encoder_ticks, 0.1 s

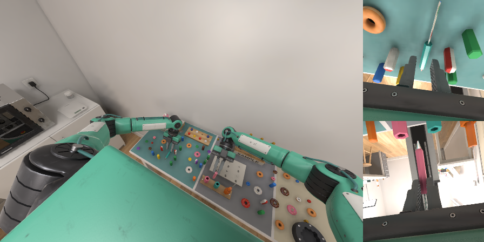R joints 65 11 -101 70 -54 102 58, 406 -8 153, -90 -3 -44, 3 -100 0, 11. L joints 38 48 -67 91 72 -93 40, 446 314 41, -42 0 -91, 0 -100 0, 25. Torso joints 802. Base. Camera 126 41 790, 58 33 -75, 49 -87 0
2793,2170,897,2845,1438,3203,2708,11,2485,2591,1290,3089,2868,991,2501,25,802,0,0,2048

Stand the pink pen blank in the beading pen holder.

2782,2138,889,2818,1455,3185,2712,7,2488,2581,1288,3074,2863,992,2496,25,801,0,0,2048
